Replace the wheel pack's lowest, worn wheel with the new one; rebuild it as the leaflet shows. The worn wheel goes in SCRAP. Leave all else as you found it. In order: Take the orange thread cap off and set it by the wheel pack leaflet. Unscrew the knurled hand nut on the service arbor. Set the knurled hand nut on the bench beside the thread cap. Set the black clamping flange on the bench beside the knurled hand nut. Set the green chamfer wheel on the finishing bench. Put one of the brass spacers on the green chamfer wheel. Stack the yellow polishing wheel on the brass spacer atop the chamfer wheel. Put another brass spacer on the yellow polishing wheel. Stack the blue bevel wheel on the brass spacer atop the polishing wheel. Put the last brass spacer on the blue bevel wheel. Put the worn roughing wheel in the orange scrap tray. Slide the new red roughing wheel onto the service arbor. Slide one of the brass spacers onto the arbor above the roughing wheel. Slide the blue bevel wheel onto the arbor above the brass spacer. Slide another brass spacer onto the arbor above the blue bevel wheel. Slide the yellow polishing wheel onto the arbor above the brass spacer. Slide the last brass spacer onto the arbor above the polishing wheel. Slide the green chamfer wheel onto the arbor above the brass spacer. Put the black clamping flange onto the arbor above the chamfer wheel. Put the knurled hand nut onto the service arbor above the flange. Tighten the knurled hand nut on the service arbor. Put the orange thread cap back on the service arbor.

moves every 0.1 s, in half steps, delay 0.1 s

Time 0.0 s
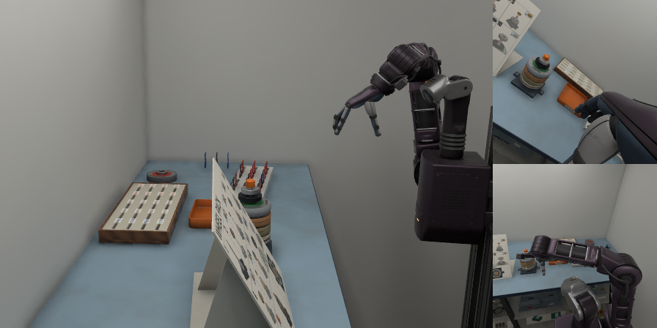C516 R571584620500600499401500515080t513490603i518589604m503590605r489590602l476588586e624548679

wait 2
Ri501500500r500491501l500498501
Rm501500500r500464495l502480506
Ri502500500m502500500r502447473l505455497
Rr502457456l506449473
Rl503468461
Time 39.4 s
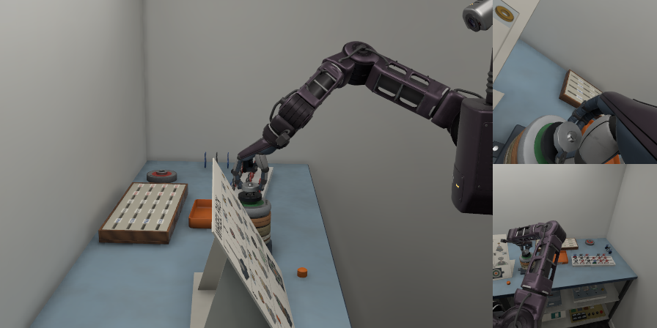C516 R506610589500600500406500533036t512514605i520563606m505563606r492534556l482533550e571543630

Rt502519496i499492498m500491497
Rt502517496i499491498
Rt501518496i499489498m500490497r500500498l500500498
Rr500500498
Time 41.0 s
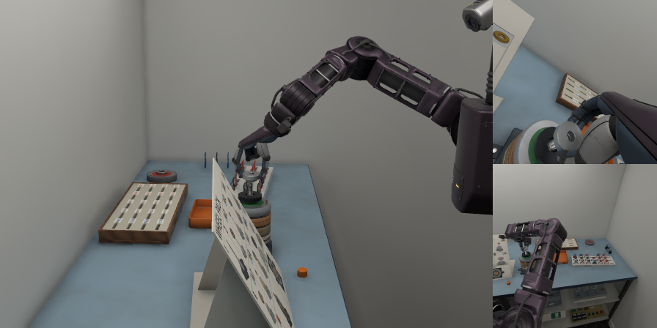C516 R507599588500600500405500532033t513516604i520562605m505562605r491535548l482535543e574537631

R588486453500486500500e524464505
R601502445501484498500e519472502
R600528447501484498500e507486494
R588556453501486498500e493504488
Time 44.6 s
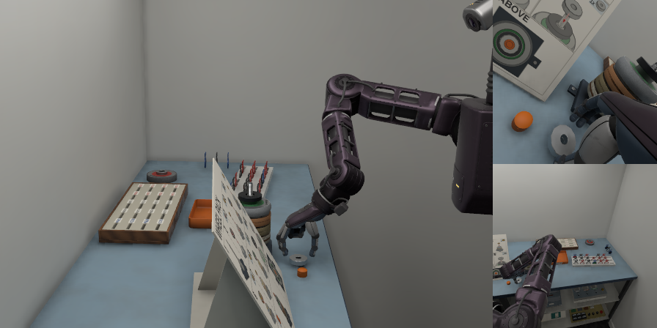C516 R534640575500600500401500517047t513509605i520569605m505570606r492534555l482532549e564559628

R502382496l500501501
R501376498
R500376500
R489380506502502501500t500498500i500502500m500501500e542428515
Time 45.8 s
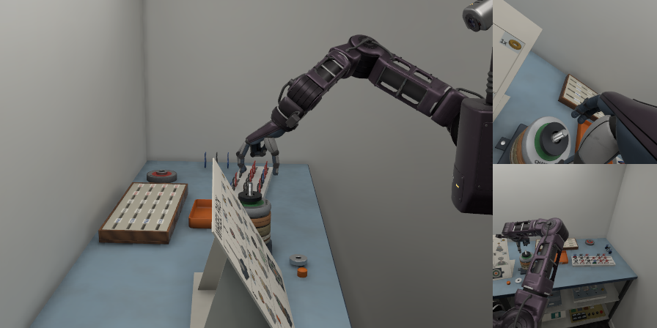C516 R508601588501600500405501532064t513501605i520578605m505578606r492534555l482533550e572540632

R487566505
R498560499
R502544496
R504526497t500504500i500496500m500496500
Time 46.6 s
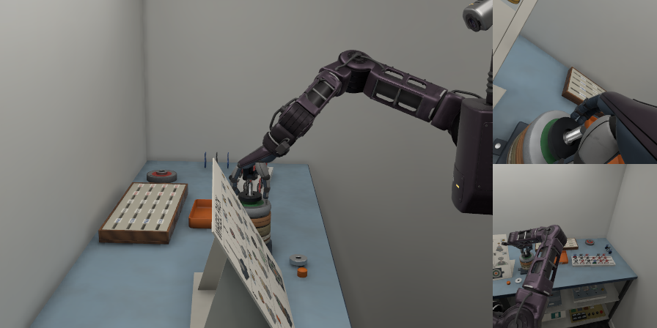C516 R506614589500600500406500533056t513505605i520573605m505573606r492534555l482533550e569548632

Rt500504500i500496500m500495500
Rt500504500i500496500m500495500
Rt500503500i500499500m500498499
Rt500510500i500496500m500495499r500500498l500500498
Rt501517498i499493499m500492498
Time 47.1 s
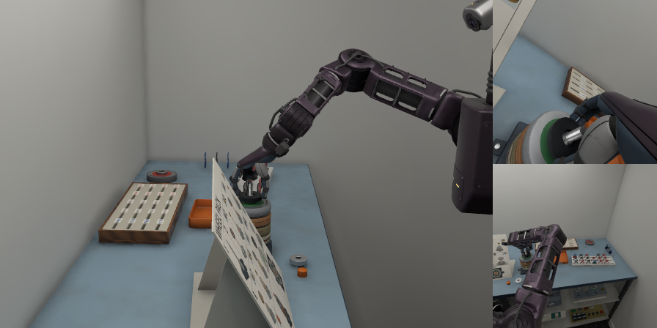C516 R506614589500600500406500533051t513507605i520570606m505570606r492534555l482533550e569547631

Rt501518498i499492499r500500497l501500498
R502496496t501519498i499490499m500490498l501501498
R502484496m500489498r500500498
R502468496r500500498l500500498
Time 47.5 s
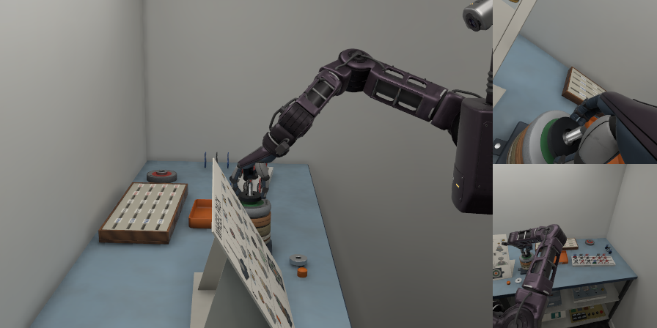C516 R506614589500600500406500533048t512508605i520570605m505569605r492534552l482534547e569547631

R504442497r500500498l500500498
R505426498
R517422501500496500500t501519497m500490498r500500498l500500498
R532436502500490500500e530462521
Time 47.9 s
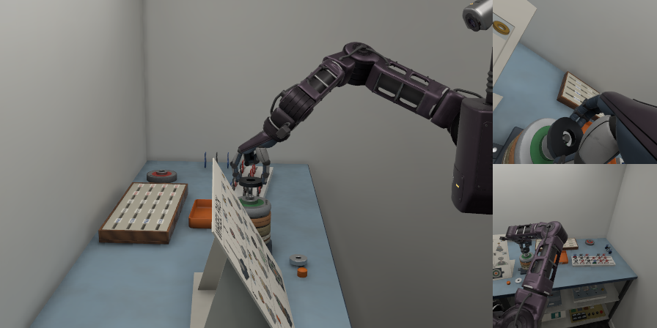C516 R507602589500600500405500532048t513508605i520569605m505569605r492534550l482534545e572541633

R563460507500482500500e542466542
R587482512500474500500r500501498l500501499e552476559
R607500517501468498500e557488573
R610514516501466498500e557500573
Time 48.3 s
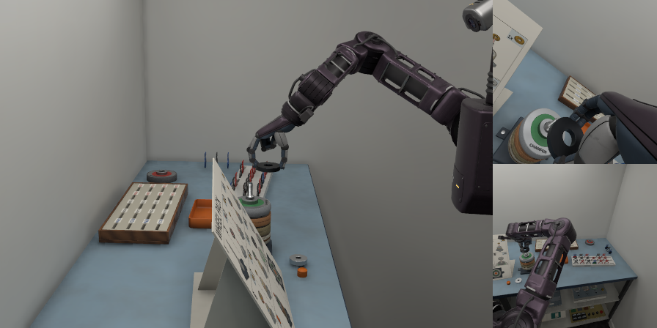C516 R521597592499600500402499518048t513508604i520569605m505569605r492534548l482534543e581536643

R598540513501470498500e541516563
R577568510501478498500e520534547
R547592504501486498500r500501500e494550528
R522608499e474562512
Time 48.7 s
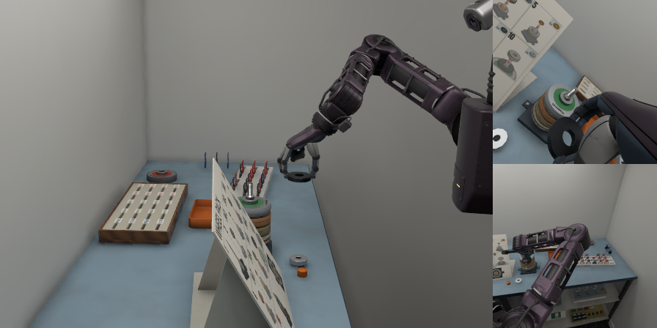C516 R536611594500600500400500501048t513508604i520569605m505569605r492535547l482535543e586542652

R507616499e465570504
R504616497e463576498
R503608499e469576496
R503598499e474570494
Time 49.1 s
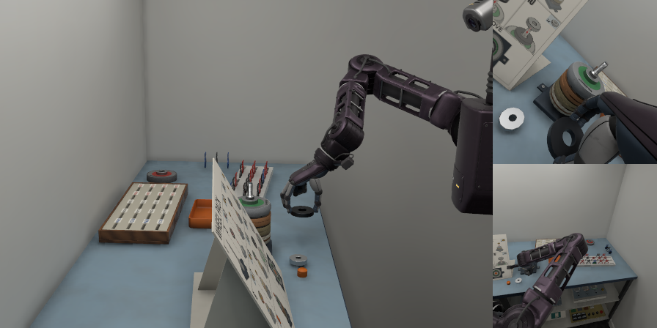C516 R537630595500600500400500501048t513508604i520569605m505569605r492535548l482535543e579556652

R503574499e484556497
R502548496e488538497
R502524496e496520500
Re499508502
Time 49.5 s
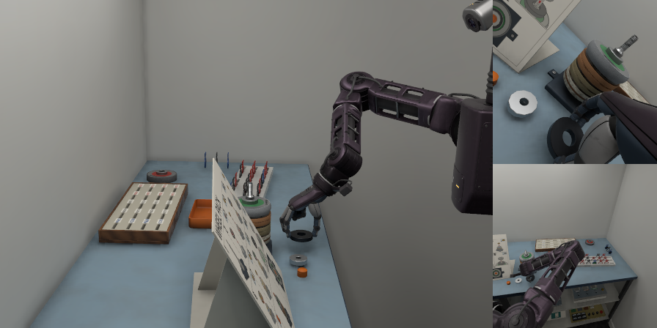C516 R537642594500600500400500501048t513508604i520569605m505569605r492535548l482535543e576564651

hold
hold
hold
R500506500
R500514500
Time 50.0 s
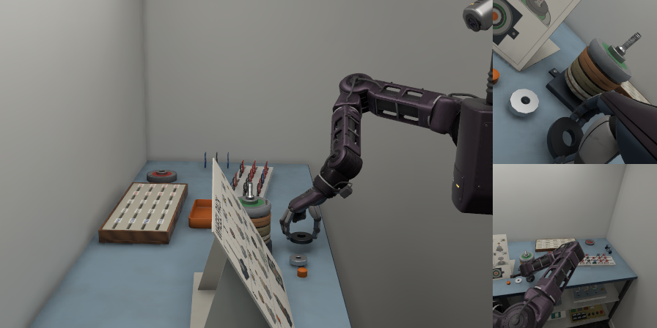C516 R537642595500600500400500501048t513508604i520569605m505569605r492535548l482535543e576565651

R500524500
R501528498
R501524498
R501518498t501514499i499493500m500493499
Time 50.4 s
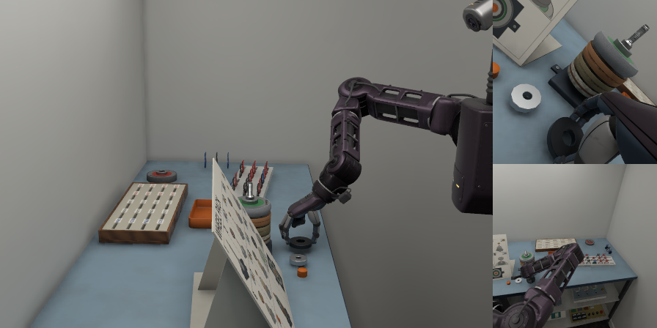C516 R537647595500600500400500501048t513508604i520569605m505569605r492535548l482535543e576569651

Rt500505500i500498500m500497500
R504504497t500499500i500501500m500501500
Rt500497500i500503500m500503500
Rt500495500i500505500m500505500
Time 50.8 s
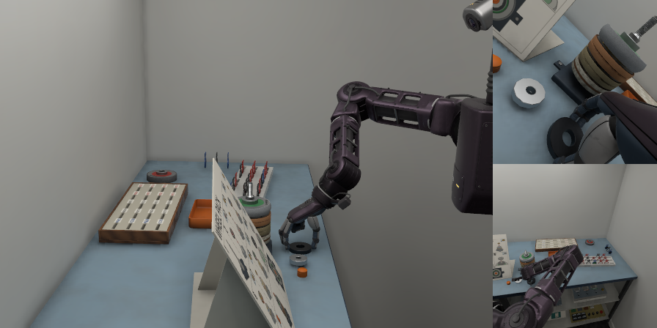C516 R537649595500600500400500501051t513506605i520571605m505570606r492535548l482535543e575570651

Rt500492500i500509500m500509500r500498502l500500501
Rt500495500i500506500m500507500r500499505l500498505
hold
Rr500500503l500499502
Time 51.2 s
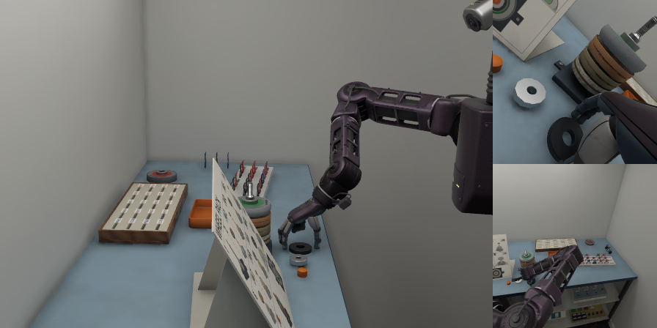C516 R537649595500600500400500501066t513500605i520579606m505578606r492534551l482533546e576570651

Rr500500502l501500501
R501494498t500501500l501500501
R501484498m500499500r500500502
R501466498l500500502
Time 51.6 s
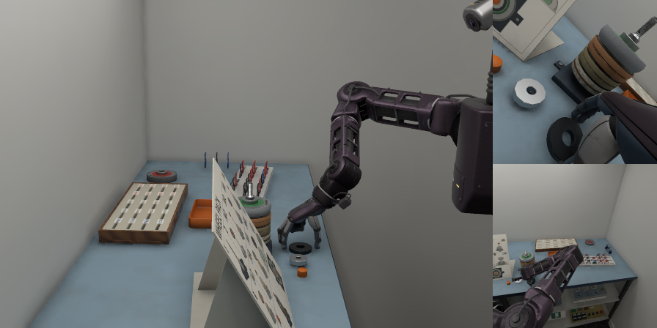C516 R537647595500600500400500501065t513500605i520579606m505578606r492534554l482533549e576569651

R501448498r500500502
R501444498
R502454496
R502472496500498500500
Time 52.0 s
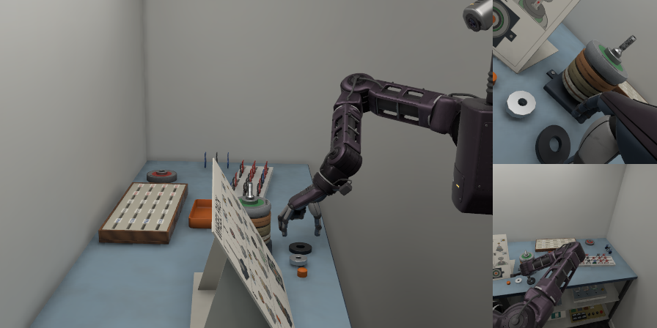C516 R537638595500600500400500501065t513501605i520579606m505578606r492534556l482533550e578563653

R502486496
hold
hold
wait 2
Rt500497500i498503500m500488497
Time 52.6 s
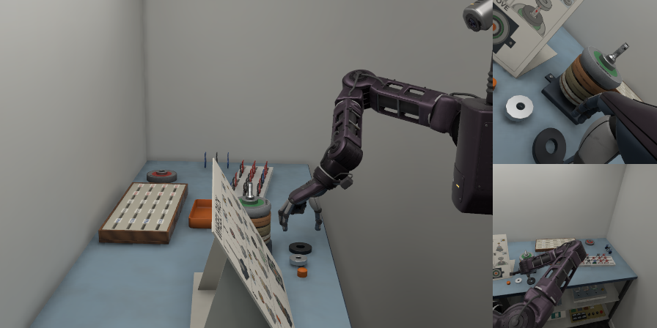C516 R537637595500600500400500500065t513501605i520579606m505578606r492534556l482533550e578562653

Rt500493500i496507500m499470485
Rt500491499i494509499m500464469
Rt500492498i495506498m501472465
Rm501488475
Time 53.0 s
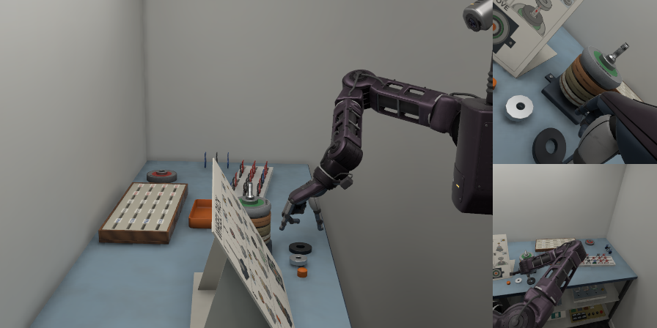C516 R537637595500600500400500500059t512492604i514587605m505540577r492534556l482533550e578562653

hold
Rt500499500m500499495
Rm500500496
hold
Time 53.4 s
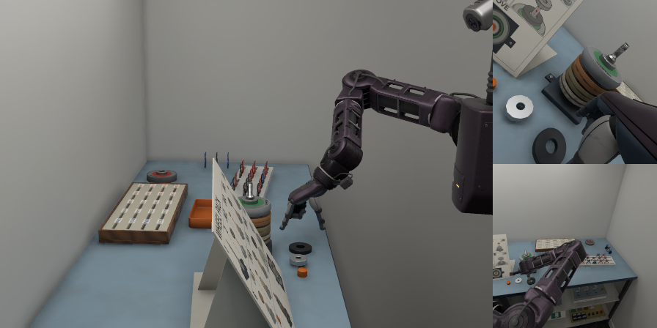C516 R537637595500600500400500500059t512489603i513585605m505536564r492534556l482533550e578562653

R501496498
R501486498
R501470498
R501444498e514454502
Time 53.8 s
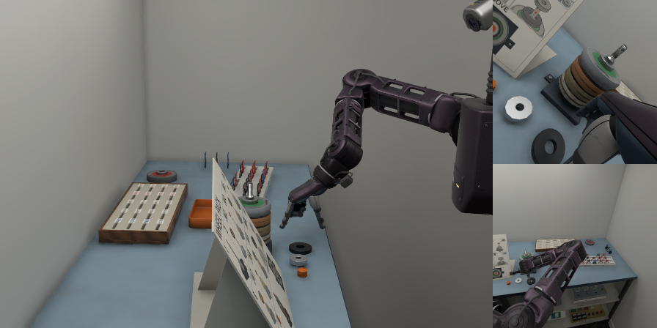C516 R537634595500600500400500500059t512489603i513585605m505537562r492534556l482533550e579561653

R501418498
R501398498
R499388497498500499500i499500500
R483392494492496498500t500506501i499495501r500500499
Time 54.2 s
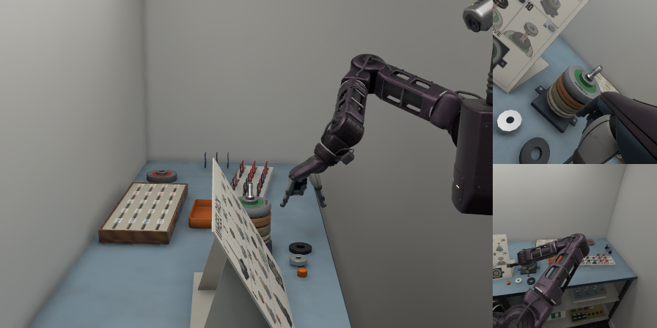C516 R536614595500600499400500500058t512490603i513585605m505537562r492534556l482533550e584549654

R464402492484490497500t500504501i500497500r499500500e533458511
R445428490476486495500t500506501i500497500
R431452488469482495500t500508502i500497501
R424478487467480496500t500503500i500500499
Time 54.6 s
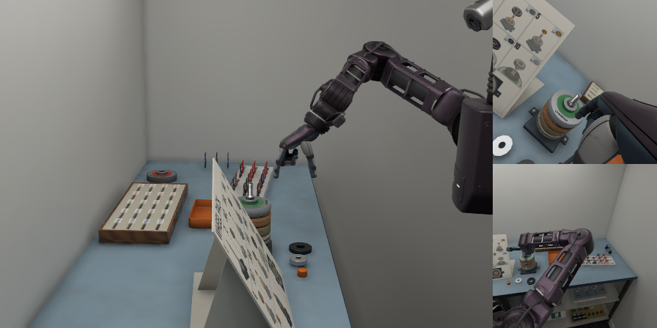C516 R528602593504599486400502492049t513496605i512581606m505537562r491534555l482533550e588544656

R422490488467480496500t500505496i500493491
R424498489466482497500t500507490i500492488r501500500
R424504487466482497500t500510491i500494494
R436518490470484497500t500508498i501495500m500500499r500500499l500500499
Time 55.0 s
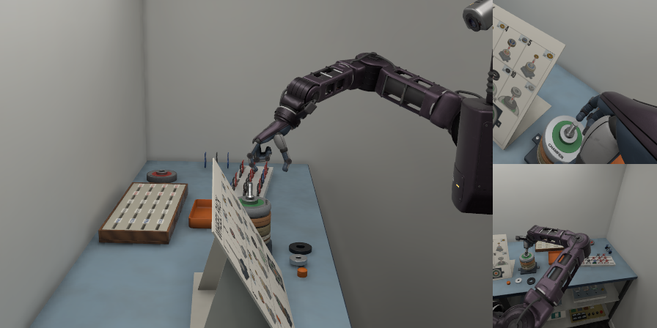C516 R513600590510593465402502479035t513506598i512572596m505537562r492534555l482533550e582554655

R450534490477488498500t500501496i500497495m500500501r499500500l501500500
R470558493486492498500t500501494i500499494m500500501r499500500
R487574494t500500494i500501495r500500501l500500501e487544494
R499576497t500501496i500500498
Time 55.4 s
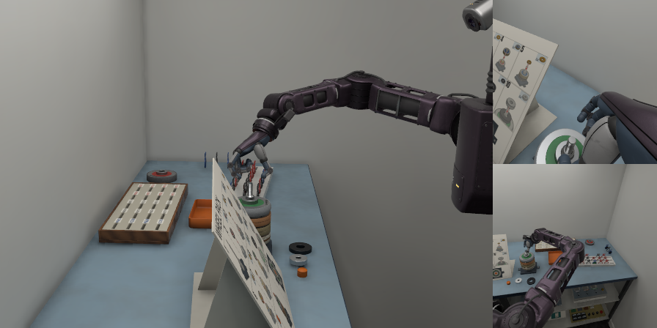C516 R506612589514588455404501472031t513509592i513569592m505537563r491534556l482533550e577565652

R504564497t500503499i500498499m500500499r501500500
R504546497t500508499i501492498m500500497r500500498l500500498
R502530496t500501500i500498500m500500499r500500499l500500499
R501516498t501506499i501493499m500500499r500500498l500500499
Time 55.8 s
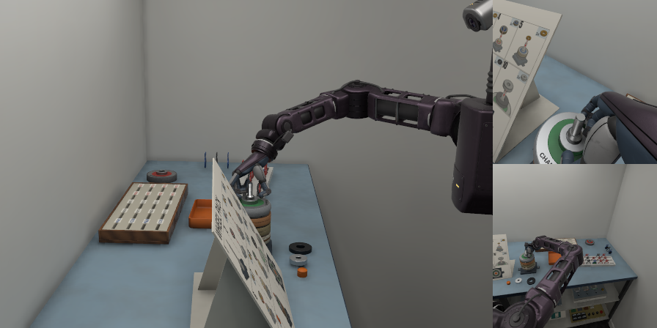C516 R506620589514588455404501472024t513514591i513564591m505537561r492534555l482533549e576570652

Rt501503500i501496501m500500502r500500501l501500501
R503502499
Rt499500500i500501500
Rt499502499i500495498m500500499r500500499l500500499
Rt500507498i501490496m500500497r500500497l500500498
Rt501511497i502486495
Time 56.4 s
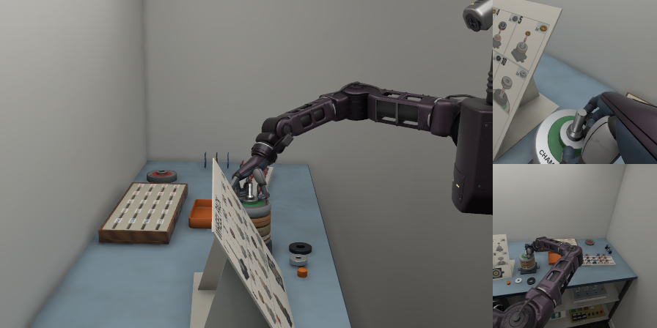C516 R506621589514588455404501472019t514517590i514561590m505537560r492534553l482533549e576570652

Ri502488496m500500497r500500498l501500498
Rt501513497i502486496m500500497r500500498l501500498
Ri502486495r500500498
Rm500500497r500500498l500500498
Rr500500498l500500498
hold
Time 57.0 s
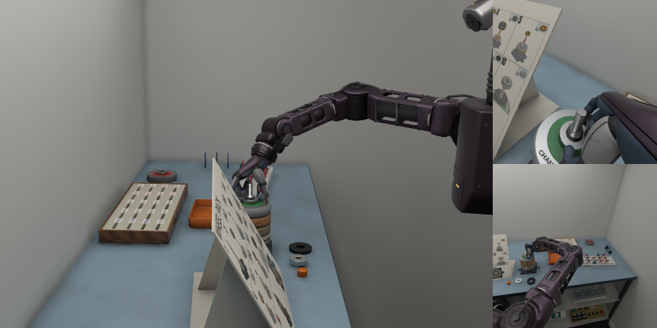C516 R506621589514588455404501472018t514517590i514561591m505537555r492534550l482533545e576570652

R502494496m500500498r500500498l500501498
R502480496
R502456496
R504426497m500501499r500501499l500501499
R505408498
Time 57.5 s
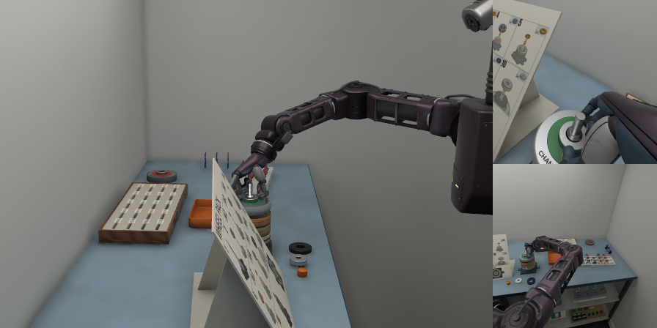C516 R506614589514588455404501473019t513517591i514560592m505537553r492534548l482534543e577567652

R503398499e509450500
R507408508500502500500
R514428522500506500500t501513495r499501499
R530454549500512500500
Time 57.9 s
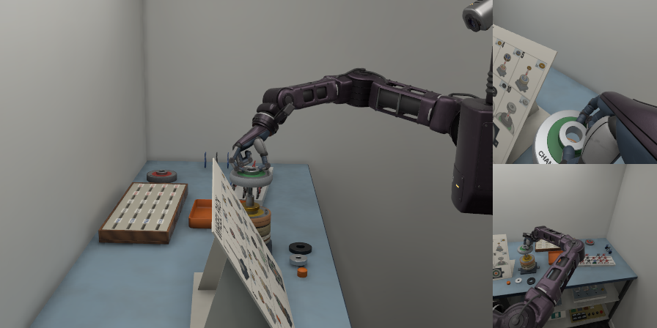C516 R506599590513588455404501473019t514517591i514560592m505538553r492535548l482535543e580559654

R544476576500520500500
R555492594500524500500e581492567
R559502600500526500500e589498566
R557520595500524500500e586508558
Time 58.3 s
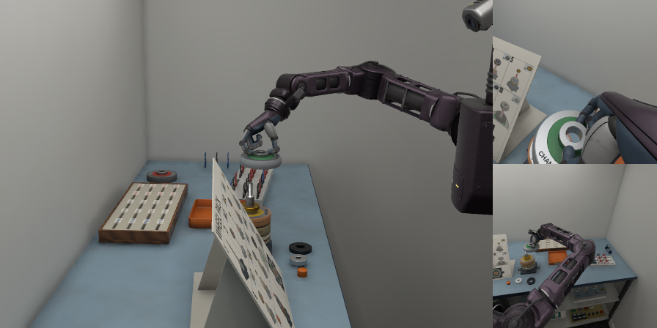C516 R514595605507588453401501486019t513517591i514560592m505538553r491535547l482535543e594557665

R551546585500520500500
R538574564500516500500
R522596539
R512612517501504498500
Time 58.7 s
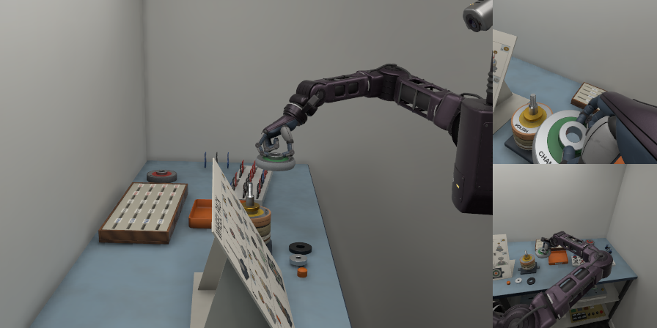C516 R523605620500588452400500499019t513517591i514560592m505538553r491535547l482535543e605563673

R505620503
R503614499e486540498
R502606496e481536493
R504588497e481532493
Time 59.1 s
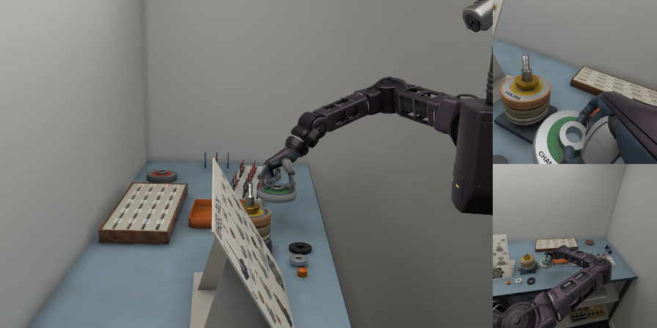C516 R523628621501588453400501500019t513517591i514560592m505538553r491535547l482535543e602571672

R504564497e486524493
R501534498
R501514498
hold
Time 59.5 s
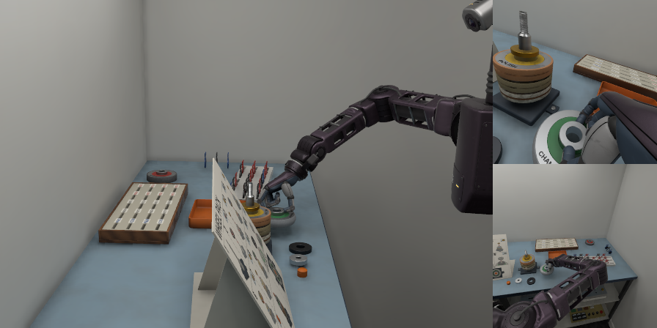C516 R523640621501588453400501500019t513517591i514560592m505538553r491535547l482535543e600575671

hold
hold
R502504496
R502514496
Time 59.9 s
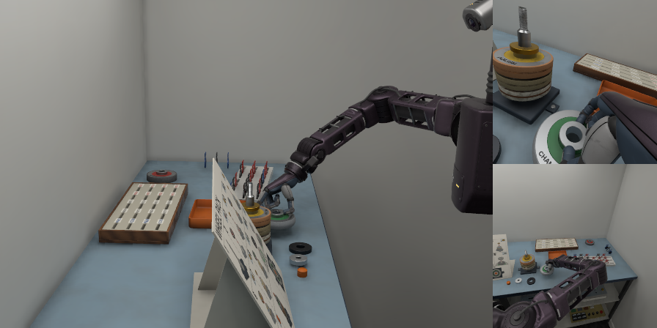C516 R523640621501588453400501500019t513517591i514560592m505538553r491535547l482535543e600575671

R504524497
R504528497
R503524499
R502518496t502510497i502489496r500501500
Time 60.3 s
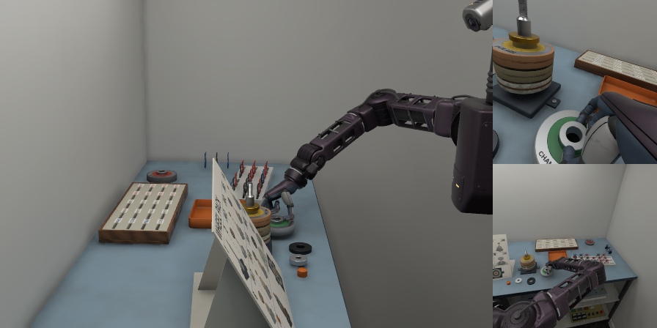C516 R523646621501588453400501500019t513517591i514560592m505538553r491535547l482535543e599578671

R501510498t501503499i501496499
Rt500499500i500501500r500499500
R503496499t499497500i499503500r500499500
R504494497t499495500i499505500
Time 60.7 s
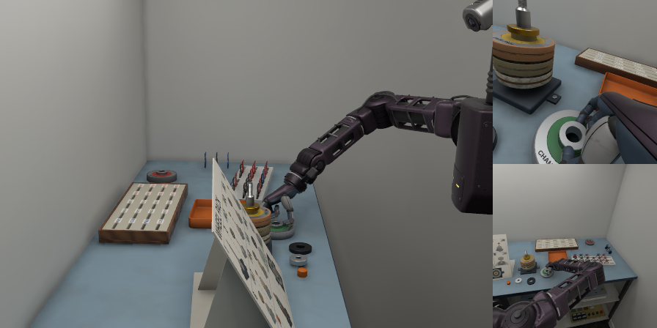C516 R523647621501588453400501500021t514516591i514562592m505538553r491535547l482535543e599578670

Rt499492499i499508499m500499504r500500503l500500502
Rt499495500i499506500m500499506r500499503l500499503
Rt500498500i500503500m500499506r500499506l500498505
Rm500500505l500499503
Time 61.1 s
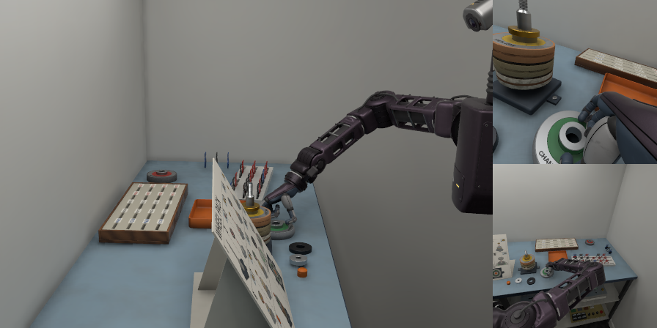C516 R523647621501588453400501500031t512509591i513569592m505536558r492534551l482533546e599578670

Rr500499503l500500502
R501490498m500500502r500500502l501500501
R501476498l501499502
R501450498m500500501l500500501
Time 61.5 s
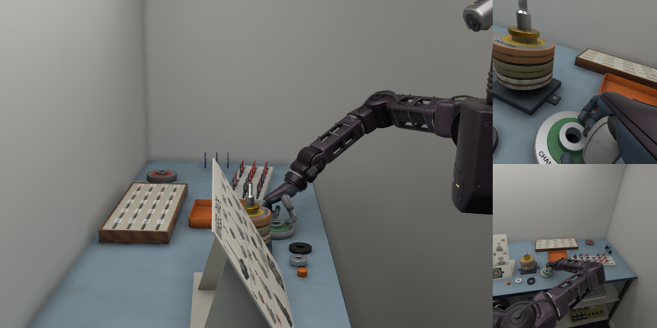C516 R523645621501588453400501500030t513510591i513569592m505536562r492533554l482533549e599577671

R502422496r500500501l500500501
R502396496l500500501e524454511
R502382496e521446507
R501378494
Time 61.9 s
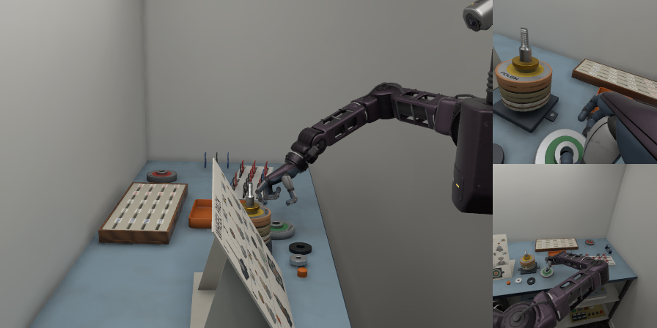C516 R523627621500588453400501501030t513510591i513569592m505536562r492533555l482533550e603569673

R499378488500498500500
R487384472500494500500t500499500i500501500
R474402448500488500500
R459430421500480500500t500498501i500502501
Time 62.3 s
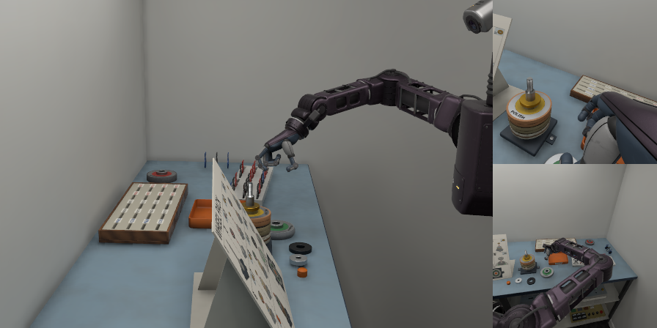C516 R521606617502588453400501497031t513509591i513570592m505536562r492533555l482533550e602562671

R449458401500476500500
R443482394500474500500t501498502i500502502e412490439
R442496393500474500500e411496430
R450510408499478502500t500499502i500501502
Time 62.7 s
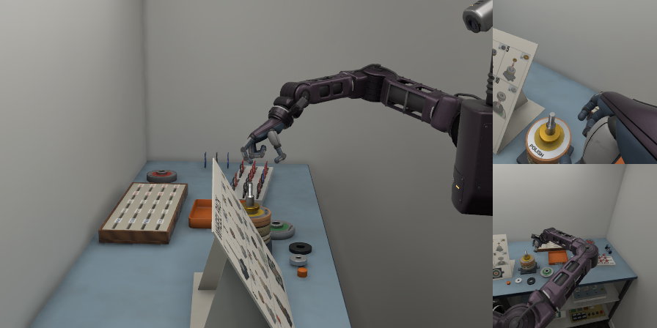C516 R511600598511588454402501480034t514507593i513572594m505536562r492533555l482533550e586559660

R464532430501484503500t499499501
R480554458501492503500
R491578481
R499586493500500500500
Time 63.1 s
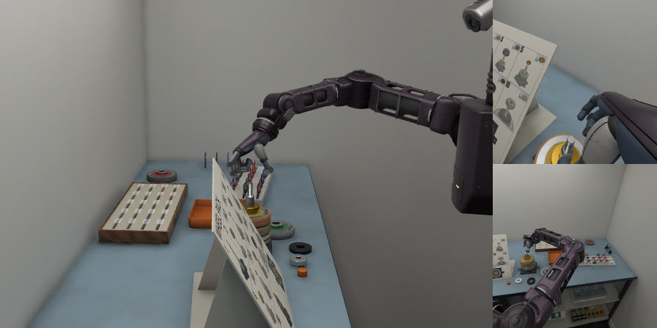C516 R506610589513588455404501473035t513506594i513572595m505536562r492533555l482533550e577564652

R503582499
R503562499e495528497
R503544499e498518499
R502524496t500504497i500495497e500512500
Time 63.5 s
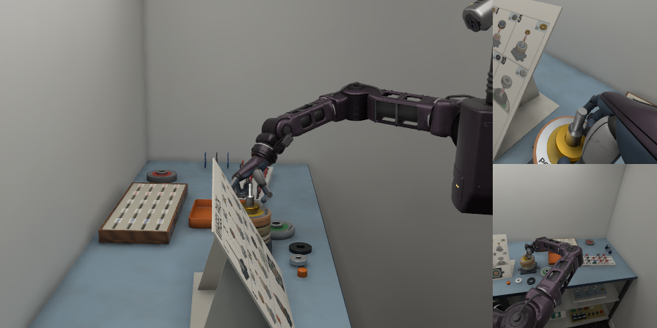C516 R506623589514588455404501473035t513506594i513572595m505536562r492533555l482533550e576571652

R502512496e500508500
Rt500504497i500496497e500502500
Rt500504499i500497499
Rt501506500i501495500
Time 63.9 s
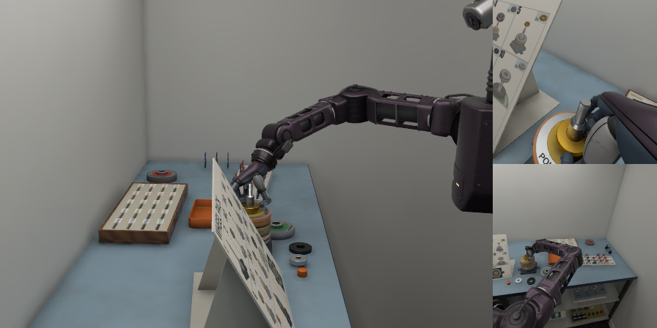C516 R506624589514588455404501473027t513512591i513566592m505536562r492533555l482533550e576572652

Rt501505500i501495500
Rt500501500i500499500
Rt500502499i500497499m500500499r500500499l500500499
Rt500506499i501493498m500500497r500500498l501500498
Rt500508498i501491497r500500497
Rm500500497l501501498
R501496498t501506499i501494499m500500497r500500498l501500498
